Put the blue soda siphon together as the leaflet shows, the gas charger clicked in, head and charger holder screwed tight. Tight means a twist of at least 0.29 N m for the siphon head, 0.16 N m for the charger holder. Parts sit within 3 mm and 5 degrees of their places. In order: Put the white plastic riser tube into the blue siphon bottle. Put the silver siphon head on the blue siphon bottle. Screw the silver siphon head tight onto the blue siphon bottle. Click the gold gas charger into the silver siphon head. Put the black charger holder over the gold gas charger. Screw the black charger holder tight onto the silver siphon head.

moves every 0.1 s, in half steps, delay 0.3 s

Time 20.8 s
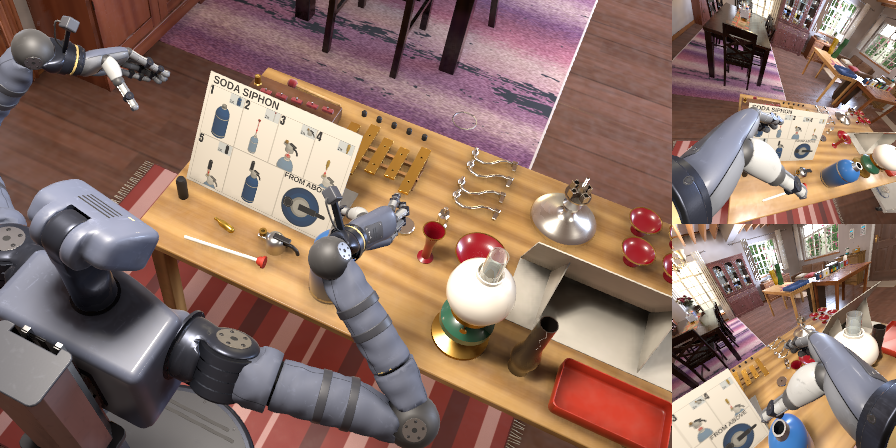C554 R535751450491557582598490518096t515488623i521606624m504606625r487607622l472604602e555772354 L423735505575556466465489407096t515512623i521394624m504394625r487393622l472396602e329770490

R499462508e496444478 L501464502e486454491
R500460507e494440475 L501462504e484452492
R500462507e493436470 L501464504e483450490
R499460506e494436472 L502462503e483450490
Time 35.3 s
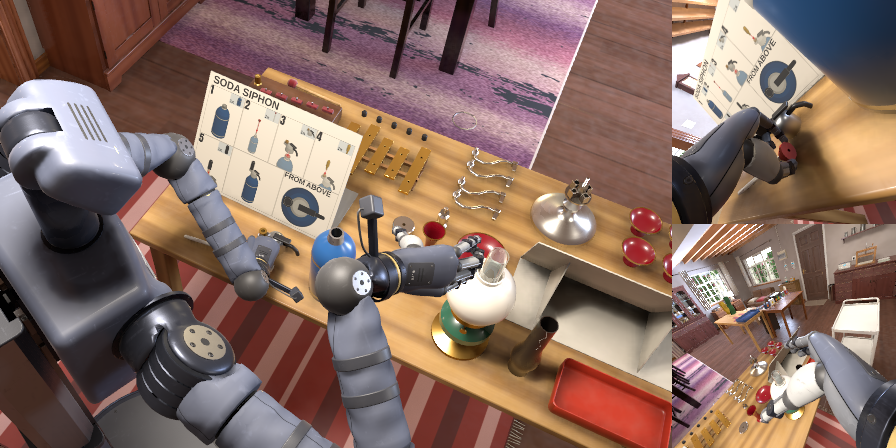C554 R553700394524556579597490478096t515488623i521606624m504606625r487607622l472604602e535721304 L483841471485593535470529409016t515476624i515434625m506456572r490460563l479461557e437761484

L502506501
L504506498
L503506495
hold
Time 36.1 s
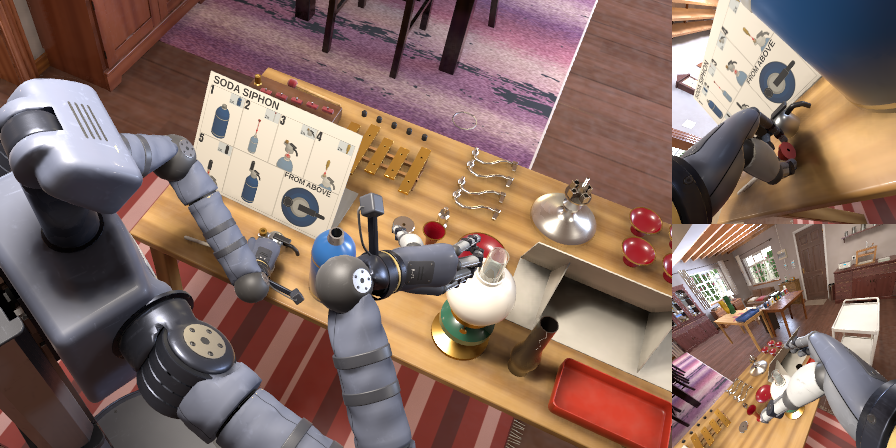C554 R553701394524556579597490478096t515488623i521606624m504606625r487607622l472604602e534721303 L483841470485593535470529409016t514476624i515433625m506456568r490459560l479460554e437761483

Rt500495498i500506497m500503498r500501500
Rt499488494i500515492m500510494r500506497l500503498
Rt499481489i500520487m500518489r500511494l500507495
Rt501481487i500520485m500518487r500519487l498515488
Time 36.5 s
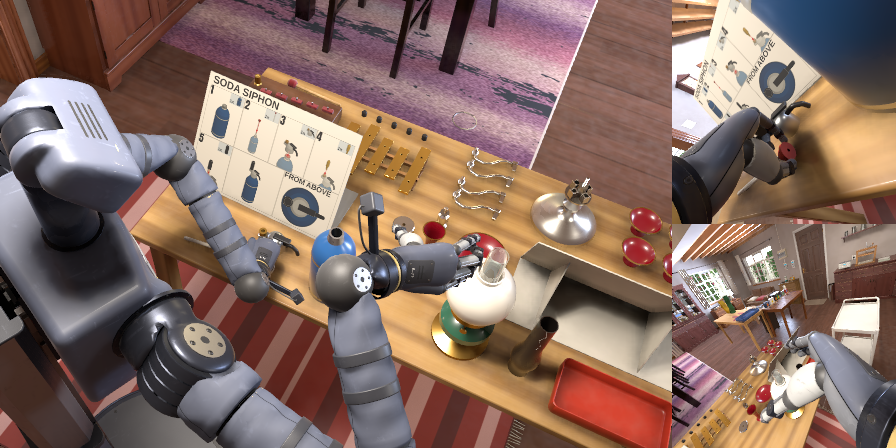C554 R553700395524556579597490478096t515488623i521606624m504606625r487607622l472604602e534721303 L483841470485593535470529409016t514476624i515433625m506456568r490459560l479460554e437761483

Rt499488490i500512489m500511491r500514489l498516485
Rt501494494i500507493m500508493
R502494520t500497496r500507494
Rl499504496
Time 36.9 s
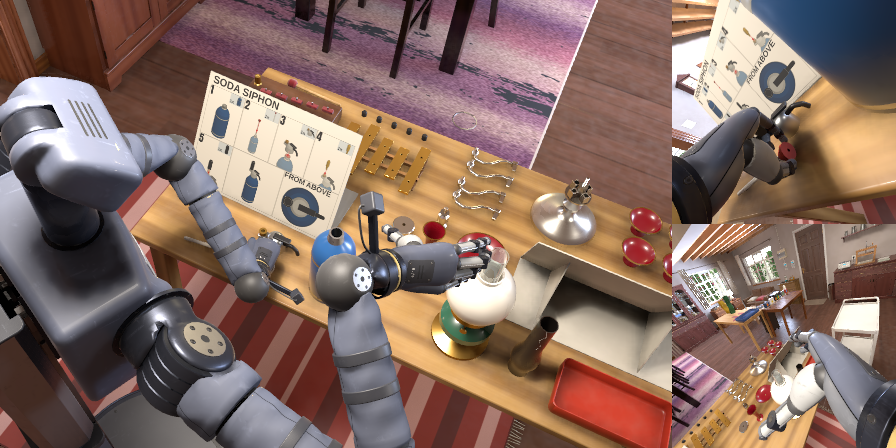C554 R553700395524556579597490478096t515466610i521627610m504626612r487624611l471617593e534721303 L483841470485593535470529409016t514476624i515433625m506456568r490459560l479460554e437761483

Rt500505504i500494505m500495504r500496504l501499501 L499498502
Rt500505504m500495504r500495504l501498502 L492480502
R508498523501500503500t500504504i500494505m500495504r500494505 L487456502498502496500
R525506533500496507500t500504503i500496503m500496504r500497502 L496428500493504489500t501496500i501505499e497462537
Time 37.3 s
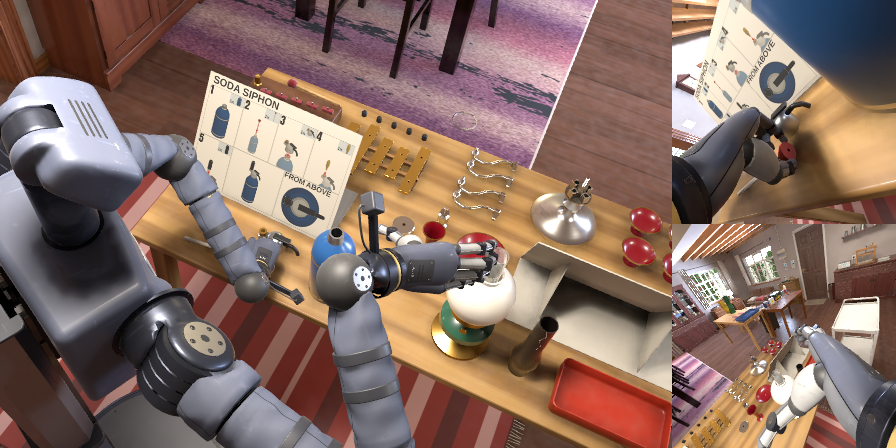C554 R553700395524556579597490478096t515464606i521630607m504630608r487630605l471621588e534721303 L483841470485593535470529409017t514476624i515433625m506456568r490459560l479460555e437761483

R543518546501490510500 L507410500488504484500t501495500i501506499e497452542
R564534558503484515500t500503502 L519408499485506478500t501494499i501507499m500499499r500499499l500499499e494454538
R575550566505482519500t500501500i500498501m500499500 L526414499481506473500t500492498i501507498m500499498r500499498e493458535
R572562567508480518500t500498499i500499500 L532418497479506472500t500491498i501508498m500500497l500499498e494460531
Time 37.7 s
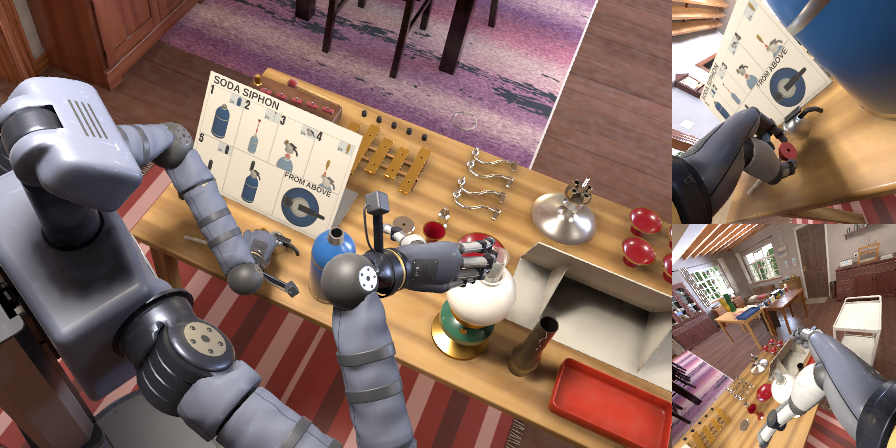C554 R557703398518557580598494483096t515470612i521622614m504623615r487623611l472617592e535723304 L482825469493595531470527409017t515477624i515433625m506456568r490459560l479460555e434753492

R559574562507480516500t500499499m500499500 L532420497479508472500t500491498i501509498m500500497r499499497l500499498e493464524
R534586549509484512500t500503502i500498501m500498501 L530420496480508470500e493466519
R508596539514486508500t500509505i500495503m500496502 L527420493480508470500m500499498l500499498e494468518
R485598526516490505500t500512506i500493503 L528418491482508471500t501491498r500499499e494472515
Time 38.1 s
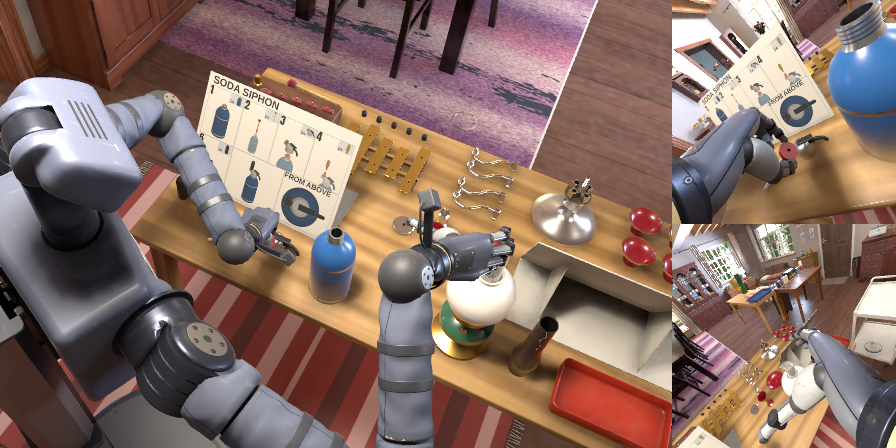C554 R569716412496556583600507500096t515470612i521620614m504622615r487623611l472617592e536733311 L489806468515597517470521407016t515476624i515434625m507456565r490458558l478459553e429743502

R470598515515494502500 L530418487482508471500e492474514
R464600510514494499500t500494497i500505498m500503499 L532418484482508471500e488472516
R461602508514492499500 L534418481482508471500e483472518
R457600510513492501500 L532420484480508470500e478472518
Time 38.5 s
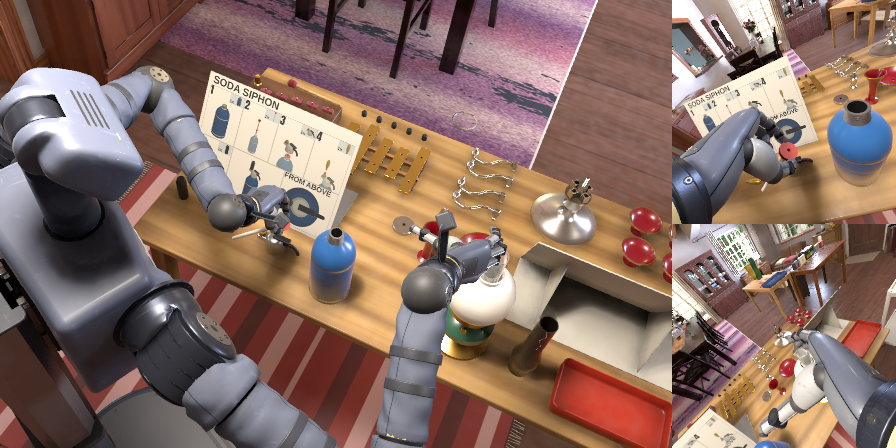C554 R566736421487547587599510510096t515481618i521614617m504618617r487623611l472617592e528741304 L496788467538593502469514406016t515476624i515434625m507455563r490457556l478458551e424737507

R455600518513492501500i500502499 L529420494480508470500e477472517
R455600527514492499500 L529422503480508470500e475478516
R457598531513492498500e431570504 L531424506480508470500e480480511
R459598532512492500500e421572510 L532426505480508470500e486482508
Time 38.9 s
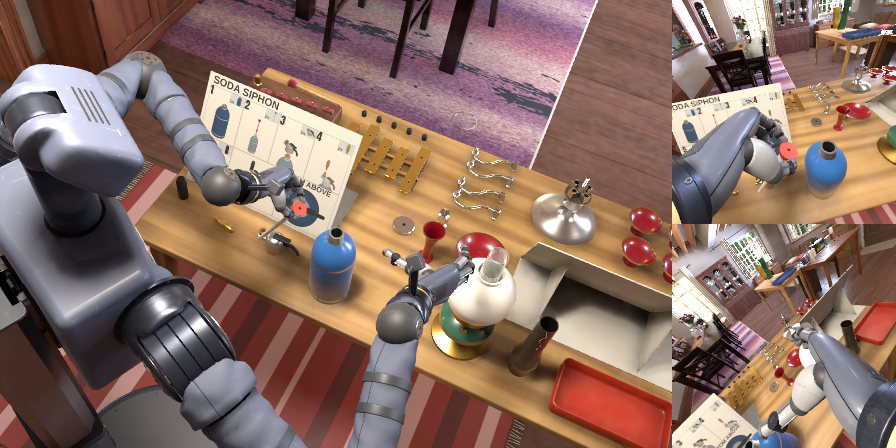C554 R558754421482539590598508516096t515473614i521621615m504621616r487623611l472617592e517754301 L503771463555583489466510406016t515476624i515434625m507455563r490457556l478458551e419731510

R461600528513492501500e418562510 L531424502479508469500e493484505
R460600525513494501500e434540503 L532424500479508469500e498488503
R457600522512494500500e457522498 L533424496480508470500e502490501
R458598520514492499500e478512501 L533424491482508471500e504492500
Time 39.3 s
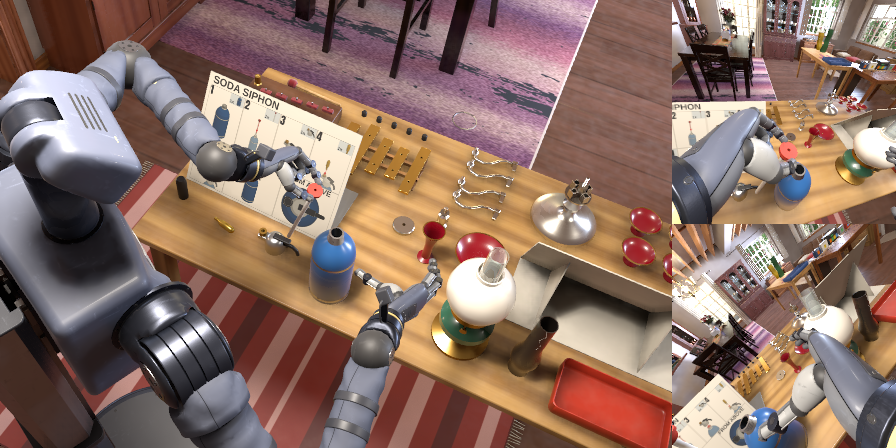C554 R547774426476529593597506523096t515472614i521621614m504621616r487623611l472617592e503770306 L510752462571566475463505407016t515476624i515434625m507455563r490457556l478458551e414728513

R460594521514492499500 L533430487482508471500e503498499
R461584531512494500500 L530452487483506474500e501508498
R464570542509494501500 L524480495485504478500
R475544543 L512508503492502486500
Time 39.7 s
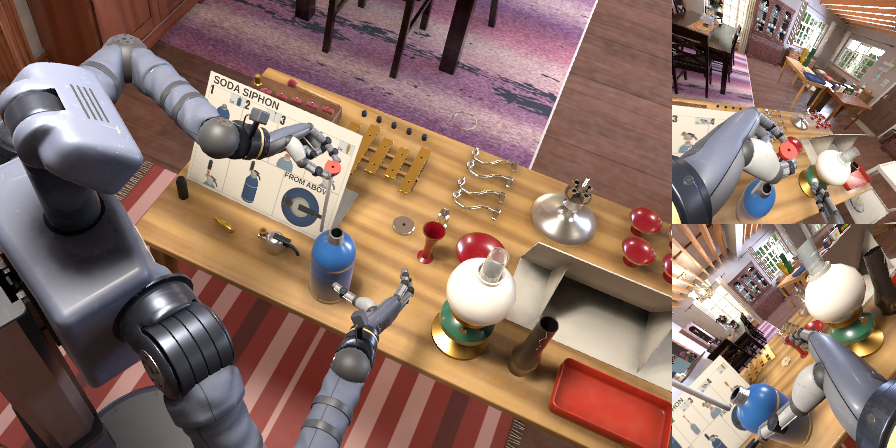C554 R537797432470519594595502530096t515472614i521621614m504622616r487623611l472617592e499774309 L518732460582541461457501410016t515476624i515434625m507455563r490457556l478458551e414727513

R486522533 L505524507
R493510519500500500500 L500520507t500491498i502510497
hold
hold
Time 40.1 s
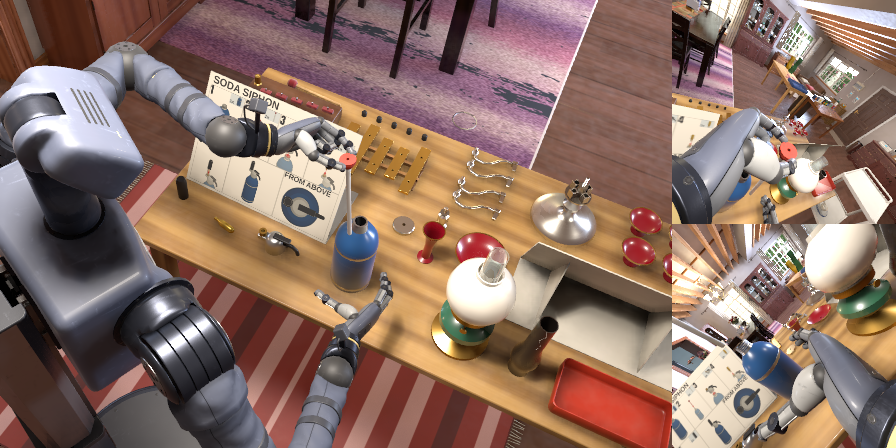C554 R531807439468514594595501532096t515472614i521621614m504622616r487623611l472617592e499778316 L522730459585530457455500411016t515476624i515434625m507455563r490457556l478458551e414732512

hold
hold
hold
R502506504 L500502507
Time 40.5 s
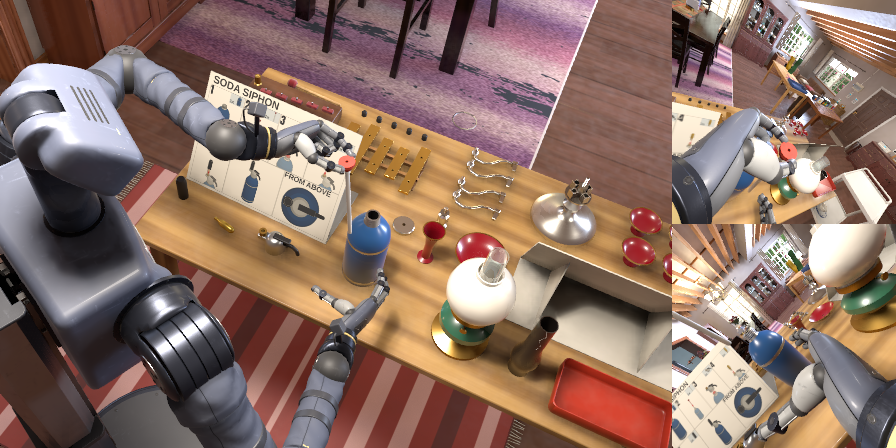C554 R530807440468514594595501532096t515472614i521621614m504622616r487623611l472617592e499779317 L522732459585530457455500411016t514476624i515434625m507455563r490457556l478458551e413733512

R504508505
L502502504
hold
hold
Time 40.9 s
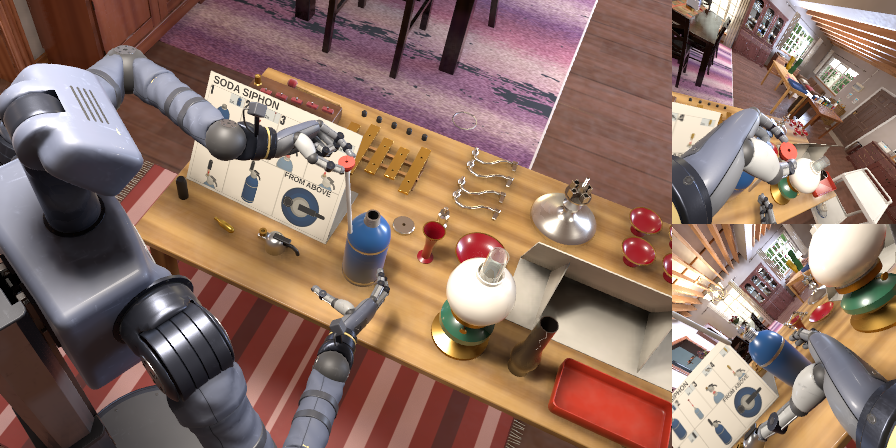C554 R530807440468514594595501532096t515472614i521621614m504622616r487623611l472617592e500779317 L521731459585530457455500410016t514476624i515434625m507455563r490457556l478458551e413733512

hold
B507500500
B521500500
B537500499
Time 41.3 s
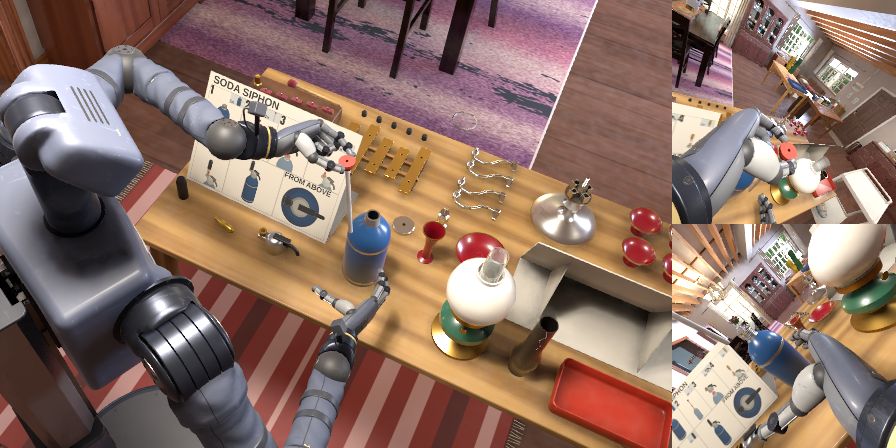C554 R530808440468514594595501532096t515472614i521621614m504622616r487623611l472617592e500779317 L521731459585530457455500411016t514476624i515434625m507455563r490457556l478458551e413732512

B546500499
B546500501
Li501508498 B539500501
B527500501
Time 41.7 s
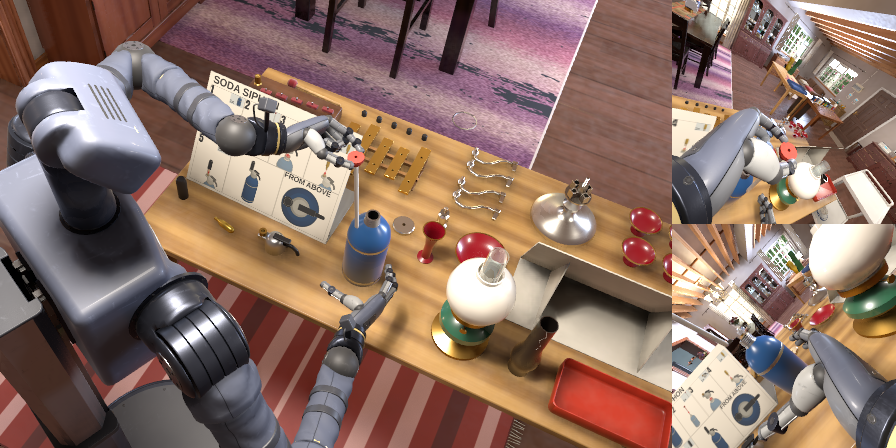C554 R542808447468513594595501532096t515472614i521621614m504622616r487623611l472617592e509780327 L534731466585531458455500411016t514476624i515434625m507455563r490457556l478458551e422732521

L491498504498502499500
hold
hold
L502494464
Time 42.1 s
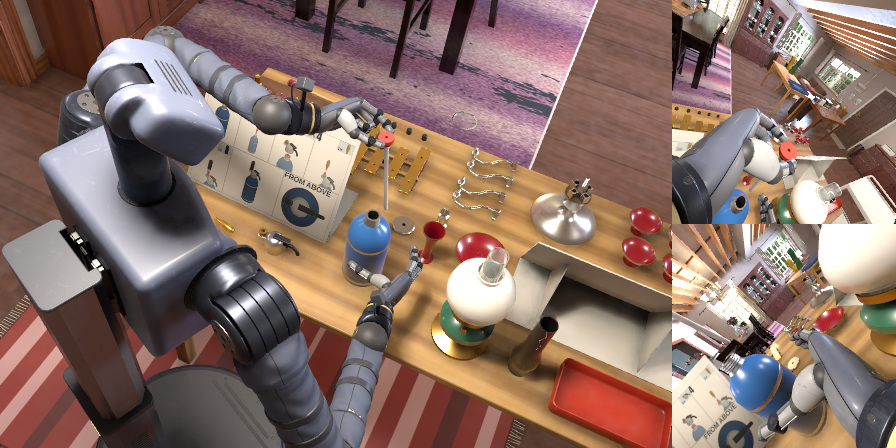C554 R550809461468515593595501532096t515472614i521621614m504622616r487623611l472617592e518779335 L542733482585529457455498411016t514476624i515434625m507455563r490457556l478458551e430732530

hold
hold
hold
hold
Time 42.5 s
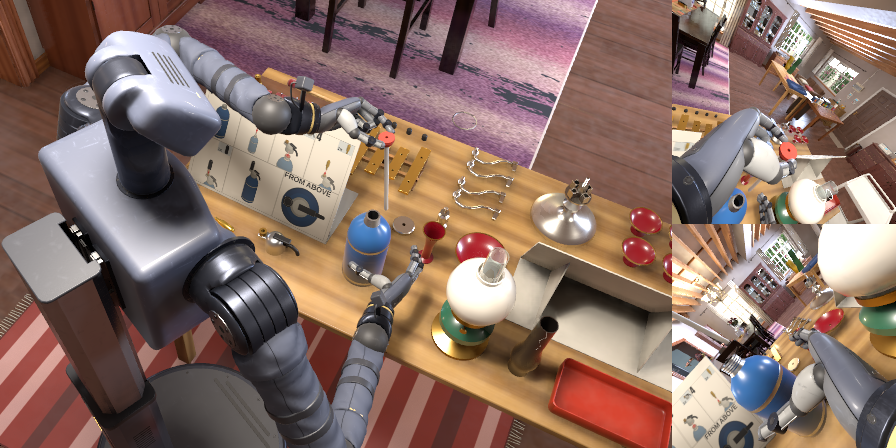C554 R550807454468513594595501532096t515472614i521621614m504622616r487623611l472617592e518779333 L541731473585530457454500411016t514476624i515434625m507455563r490457556l478458551e432733529

hold
hold
R504502489 L506498478504500505500t502490498
L506498478506500510500
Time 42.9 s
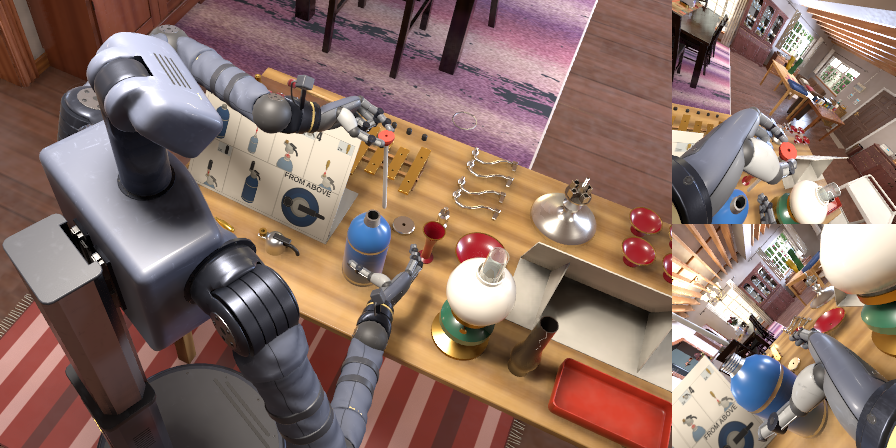C554 R550808459468515594595501532096t515472614i521621614m504622616r487623611l472617592e518779334 L541732479585529457455499411016t514476624i515434625m507455563r490457556l478458551e431733529

L502498485506500513500
L501500491505500515500
L502502497505500512500
L503502495502500508500
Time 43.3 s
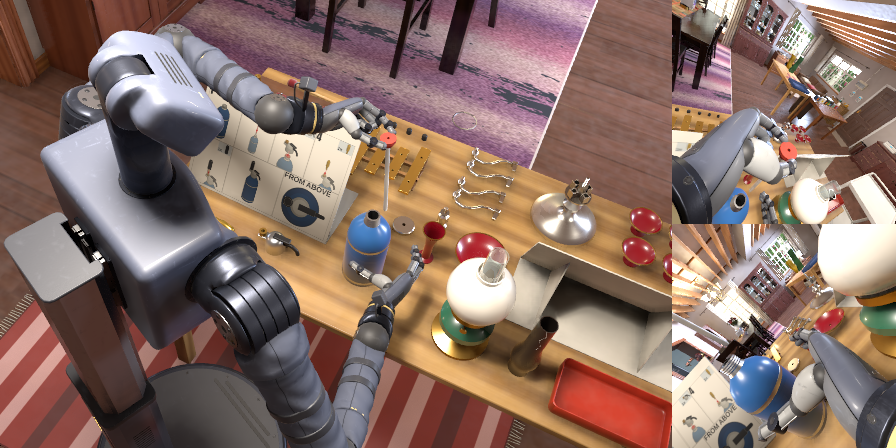C554 R550808456468514594595501532096t515472614i521621614m504622616r487623611l472617592e518779334 L542731473583536458455499411016t515476624i515434625m507455563r490457556l478458551e436730528

L503502495502500504500
L502500492502500501500
hold
hold
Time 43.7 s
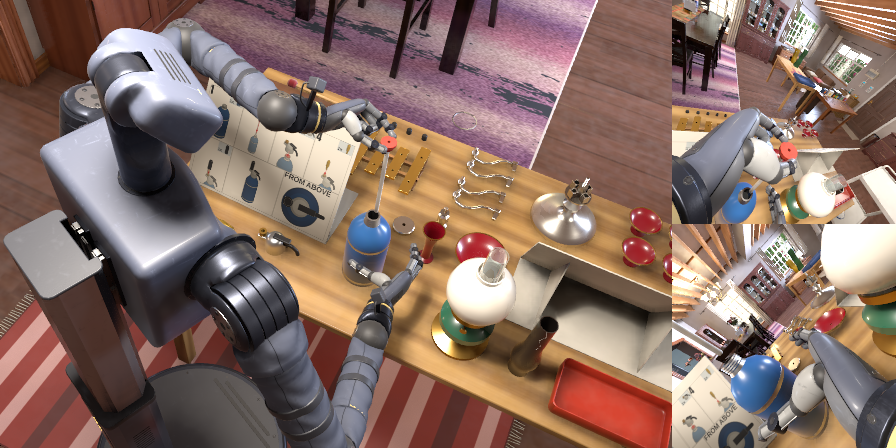C554 R550808458468514594595501532096t515472614i521621614m504622616r487623611l472617592e518779334 L542731472580542458455498411016t515476624i515434625m507455563r490457556l478458551e440727528

hold
hold
R498502503t500505503i500494504m500495504r500495504l500495505 L494506510
R497504505 L491510516
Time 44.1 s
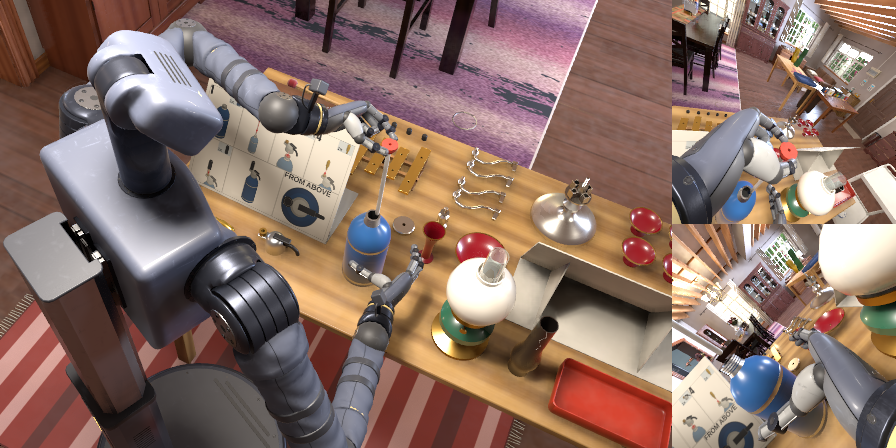C554 R550808458468514594595501532096t515472614i521621614m504622616r487623611l472617592e518779334 L542731472580543459455498411016t515476624i515434625m507455563r490457556l478458551e440727528

R495504509m500495504r500495504l500495504 L491514511
R495504513i500496503m500495503r500495503 L497520505e495500501
R496504514t500502501i500497502 L501528503e498504499
R495506513t500502501 L502534501e496512500
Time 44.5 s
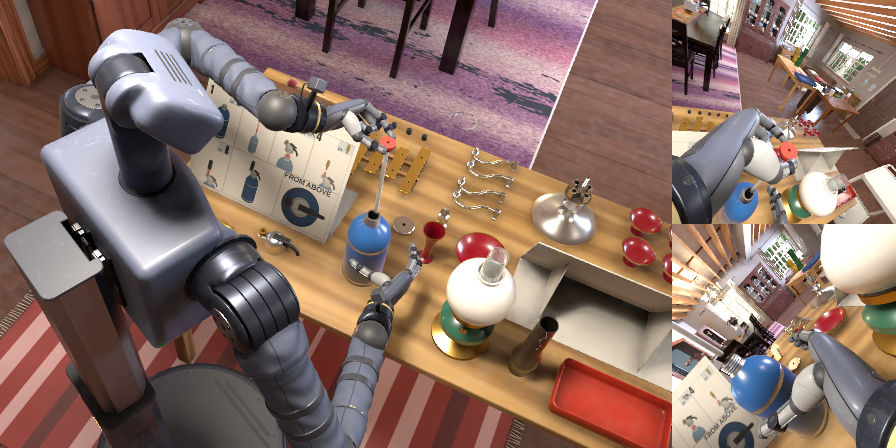C554 R550808458468514594595501532096t515476616i521616618m504617619r487618615l472612597e518779335 L541732474580543459455498411016t515476624i515434625m507455563r490457556l478458551e437728528

R496506511t500503502 L500536500e497514498
R496506511t500503501i500497501m500498500 L500540500e494516499
R495506513t500500501i500499500m500500499 L500554500e494526494
R494506515500498500500t500502501i500499501m500499500 L500570500e492534491
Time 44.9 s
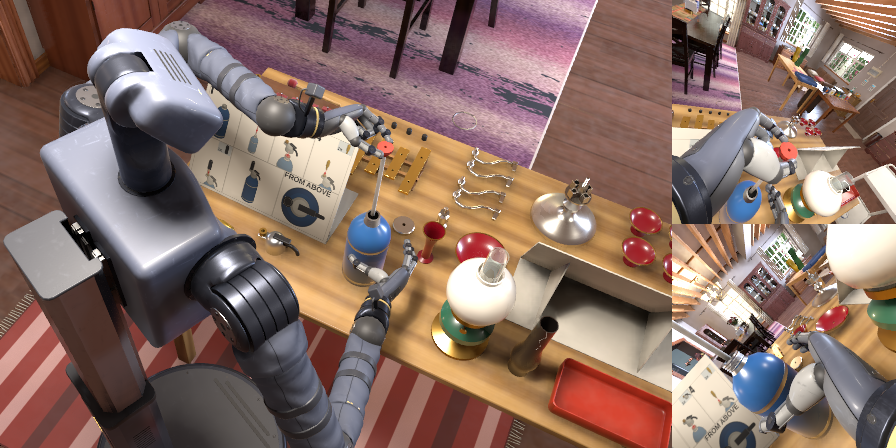C554 R548808461468514594595501532096t515479618i521613620m504613622r488614617l473608599e517781337 L541739474580543459455498411016t515476624i515434625m507455563r490457556l478458551e436731528

R495506513t500500501i500502500m500501500 L501584498e491542488
R496504511t500501500i500501500 L501592498502500501500
R494504510 L499596497e482564476
R493504512501500498500 L499596497503498499500
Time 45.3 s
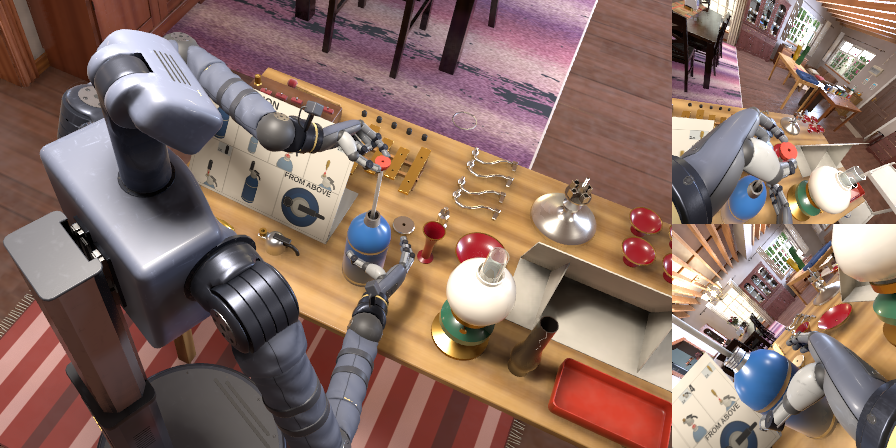C554 R547809464467514593594501533096t515481620i521612621m504613621r488614617l473608599e517782339 L541753473580543459455498411016t515476624i515434625m507455563r490457556l478458551e434739526

R495506513t500499500 L501596498e477566468
R495506513 L501592498e475562467
R495506513 L500572500500500500500
R495506513l499504497 L500548500
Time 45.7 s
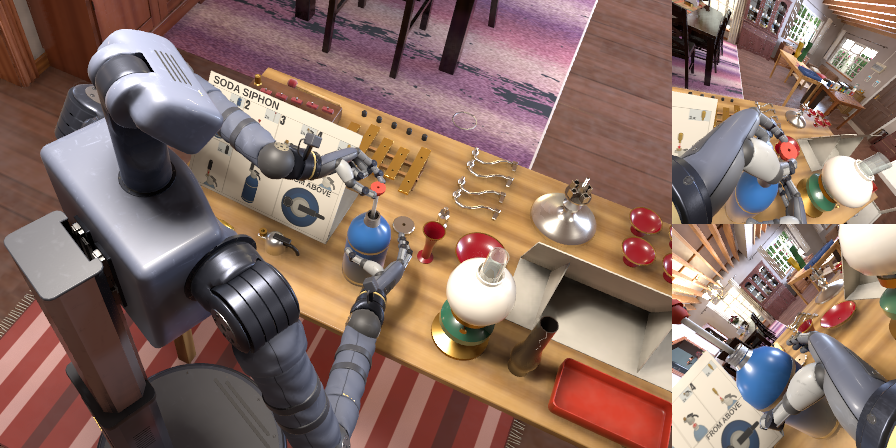C554 R546809466467514593594500533096t515481619i521613620m504613621r488614617l473608599e515783341 L542774473580544460455500411016t515476624i515434625m507455563r490457556l478458551e430754519

R496504511 L500530500
R496504511l499503498 L500522500e493514492
R498504508 L499516502e490516490
R499504506 L499514502e492512491
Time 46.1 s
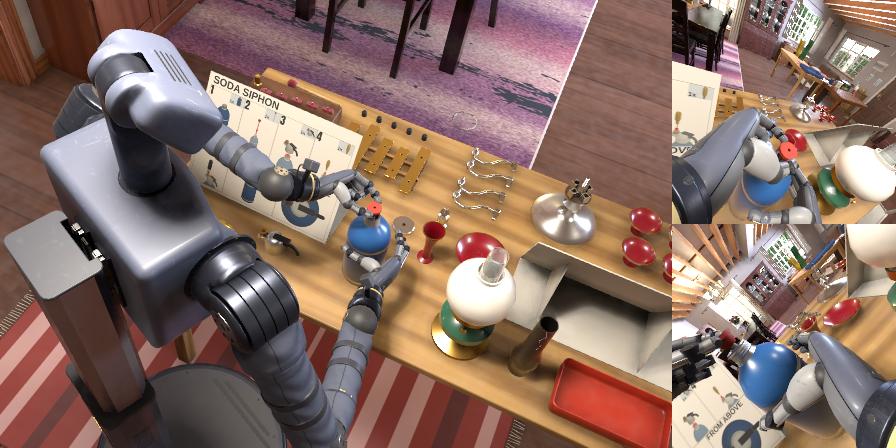C554 R544810469467514593594500533096t515480619i521613620m504613621r488614617l472610598e514784344 L542785472580544460455500411016t515476624i515434625m507455563r490457556l478458551e427761515

Rl500499500 Le498504496
Rl500499500
hold
Rl500501500
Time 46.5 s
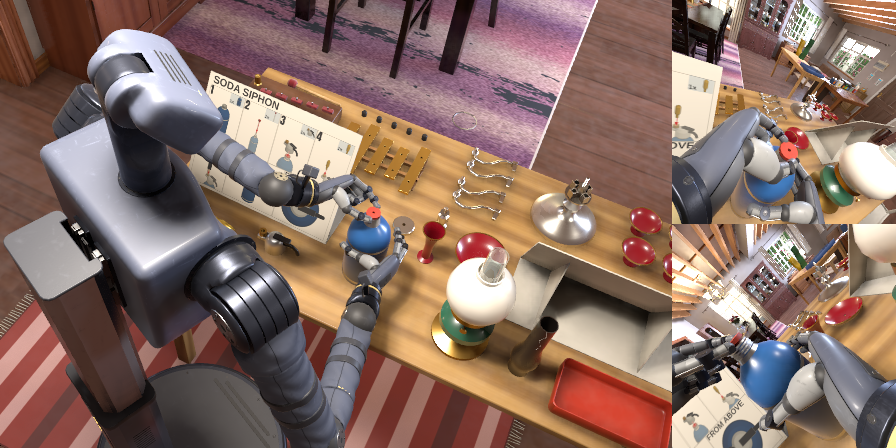C554 R544810470467514593594500533096t515480619i521613620m504613621r488614617l472612597e514785345 L542788472580544460455500411016t515476624i515434625m507455563r490457556l478458551e425764513

Rl500500501
hold
R498502499 L500502500
L498502499
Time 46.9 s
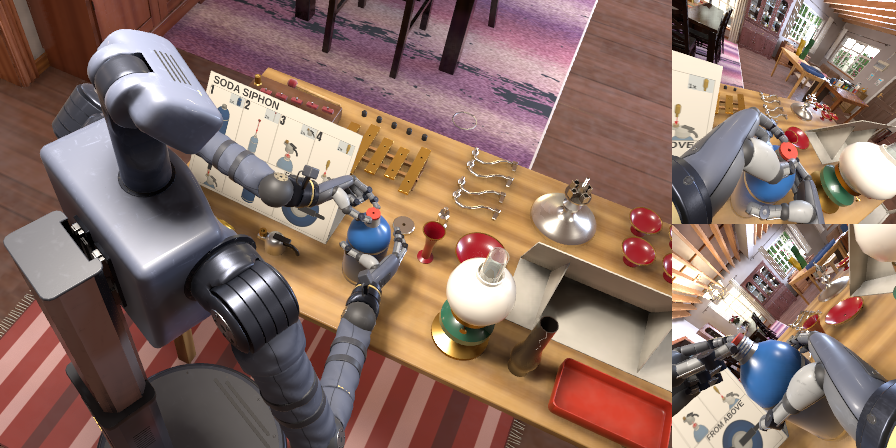C554 R544810470467514593594500533096t515480619i521613620m504613621r488614617l472611597e514785345 L542788472580544460455500411016t515476624i515434625m507455563r490457556l478458551e425764513

Rl500501499
hold
hold
Rt500510505i500491505m500492504r500492504l500490506 Lt500495499i501504499
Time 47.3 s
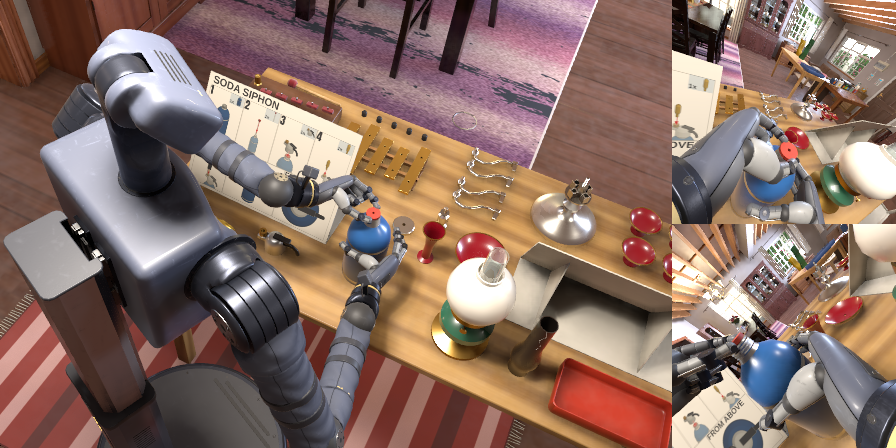C554 R544810470467514593594500533096t515480619i521613620m504613621r488614617l472610598e513785345 L541788472580544460455500410016t515476624i515434625m507455563r490457556l478458551e425764513

Rt500513505i500487505m500488504r500488504l500487508 L500504500t499500500i500501500
Rt500513504i500487504m500488503r500489504 Lt500502500i500499500
Rt500503501i500491502m500490501r500491501 Lt500503500i500498500
Rt500497499i500498501r500494500 Lt501504500i500496500
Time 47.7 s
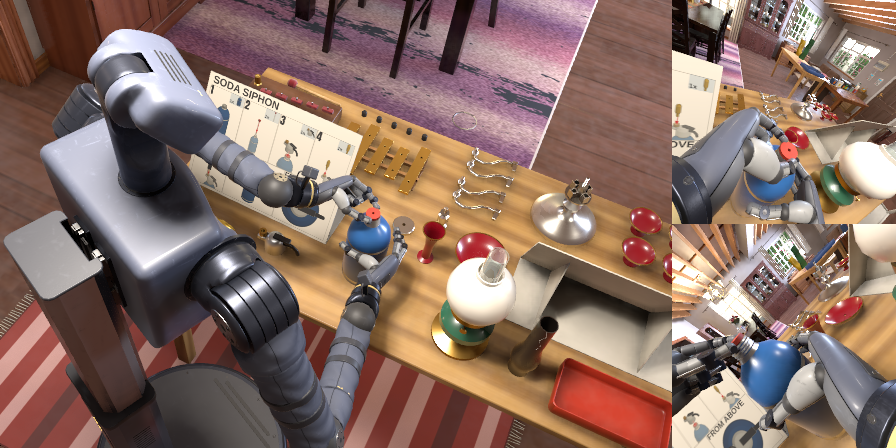C554 R544810470467514593594500533096t515487623i521606624m504607624r488608620l472600605e513785345 L541788472580544460455500410017t515476624i516433625m507455563r490457556l478458551e425764512

Rt500495498i500498501m500499500r500495500l500499501 Lt500508500i500490500m500501503r500501502l500501501
Rt500509501i500493501m500499500r500495500 Lt500515500i500482500m500501507r500500504l501503503
Rt500523504i500487502m500497500r500497500 Lt500522500i500477500m500502507r500501505l500501504
Rt500529504i500482502m500492500r500495501 Lt500523500i500480500m500501507r500501503l500501503
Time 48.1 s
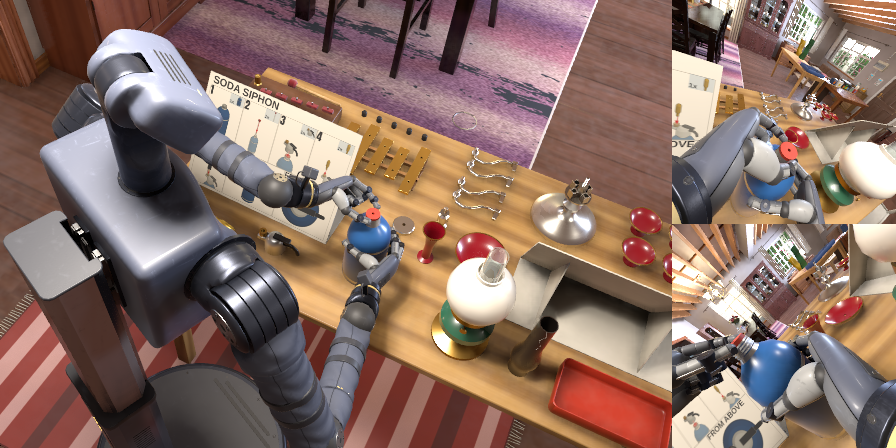C554 R544810470467514593594500533096t515486622i521601625m504599625r488599621l472596607e513785345 L541788472580544460455500411024t515481624i515428625m507455563r490457556l478458551e425765512

Rt500525503r500493501 Li500488500m500500505r500503504l501501506
Rt501530504i500477500m500486499l500497501 Li500492500r500502504
Ri500478500m500487500r500494501 Li500495500
Rt500529505i500480500 Lr500500502
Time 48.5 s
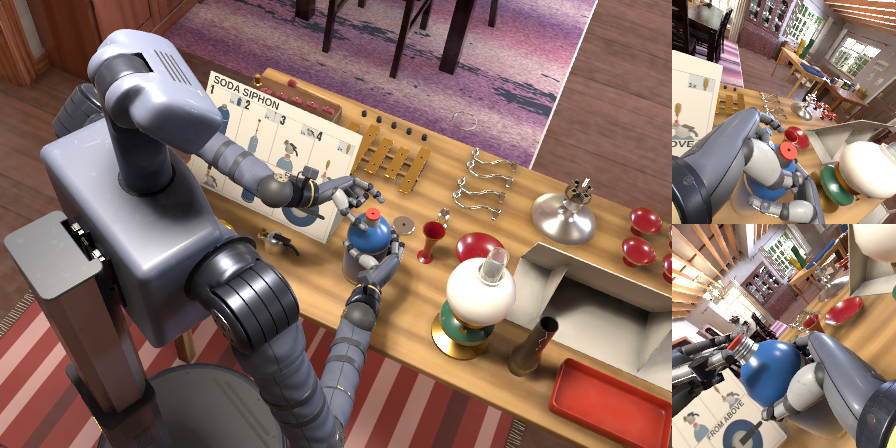C554 R544810470467514593594500533092t515491623i521598625m504598625r488598621l473594607e514785345 L541788472580544460455500411061t515506624i515403626m507457572r490459562l478460556e425765512

Rt500530505i500483501m500490500l500498501 Lm500500501r500500502
Rt500529505i500484501m500491500r500497500 Lr500500501
Rt500534505i500482501l499499500 L499504502
Rt500535505m500490500r500496500 L483498509502500504500
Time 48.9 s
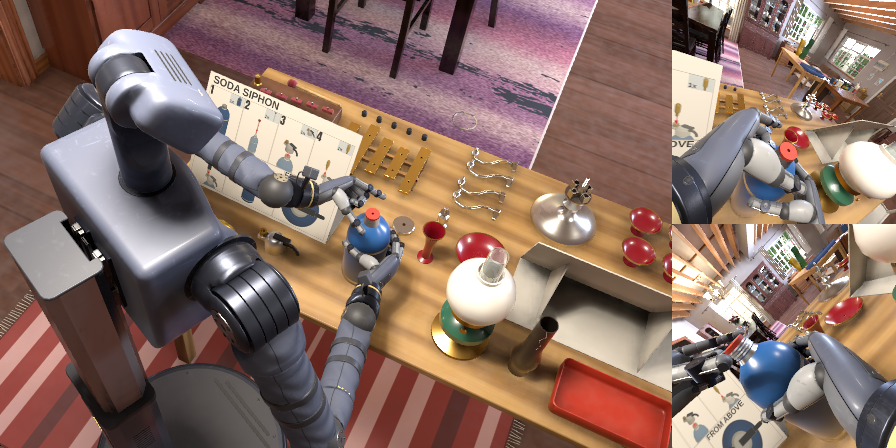C554 R544810470467514593594500533094t515487623i521595625m504596625r488596622l473591608e513785344 L542788472580544460455500411065t515508624i515400625m507456574r490460565l479461559e425765512

L456484521505500507500
Ri499481501r500495501 L439486525509500517500
L439508522513500526500
L444528516515500530500e487464527
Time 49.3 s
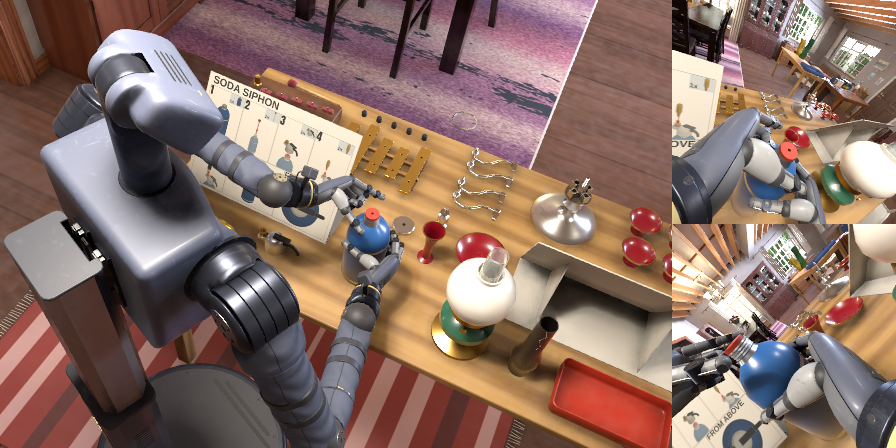C554 R544810470467514593594500533094t515487623i521596625m504596625r487596621l473591608e513785344 L539787473580546460455500411065t515508624i515400626m506456574r490460566l479461559e422762515

L449536512516500532500
L451538513518500533500
Rr501496500 L452540511518500533500
L452540511516500532500
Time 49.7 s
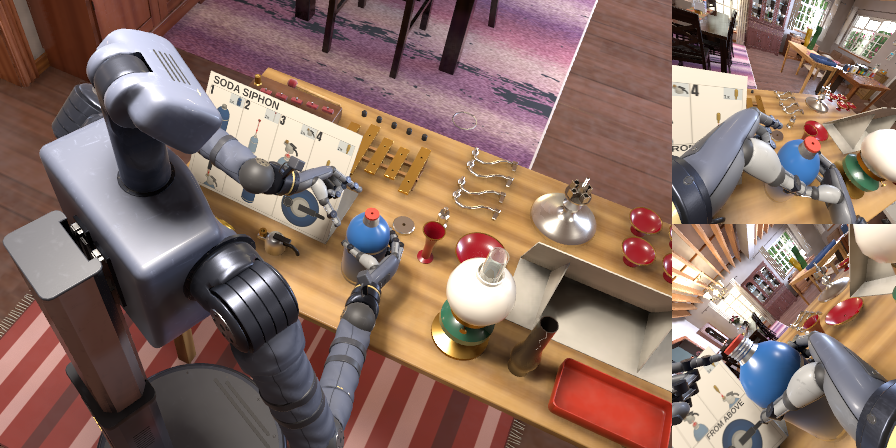C554 R544810470467514593594500533094t515487623i521596625m504596625r487596622l472591608e513785345 L525789477569564466456500410065t515508624i515400626m506456574r490460566l479461559e417756520

L454540512516500532500
L454540512518500533500e512488507
L454540512518500533500e516490505
L453540510516500532500e515494502
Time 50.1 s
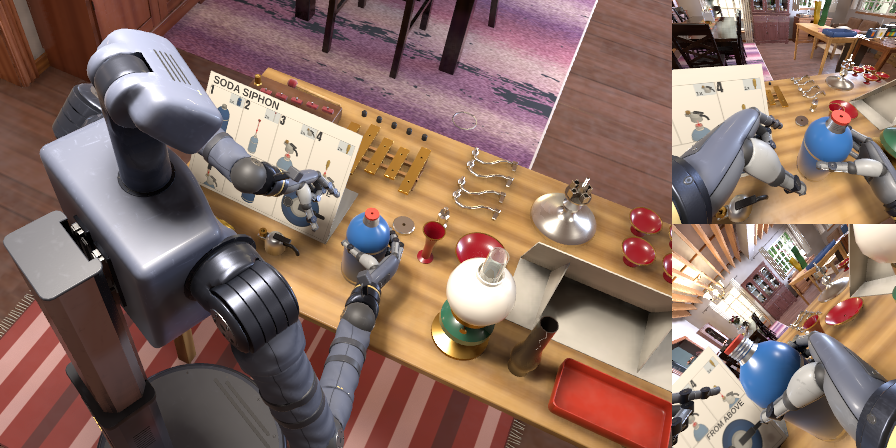C554 R544810470467514593594500533094t515487623i521596625m504596625r488596622l472591608e513785345 L514798480551582475456500410065t515508624i515400626m506456574r490460566l479461559e417754521

L453542510516500532500
L454542512519500532500
L454542512518498533500
L457550510515498530500
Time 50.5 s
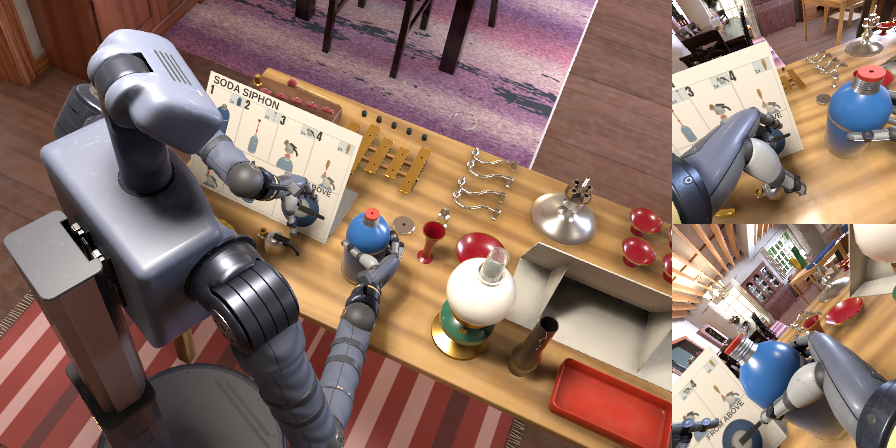C554 R544810470467514593594500533094t515487623i521596625m504596625r488596622l472591608e513785345 L501808482526596487456500410065t515508624i515400626m506456574r490460566l479461559e420753522

L463564509513500526500e515512490
L474564506510500519500
L488550505
Rr500496500l501500500 L497530501
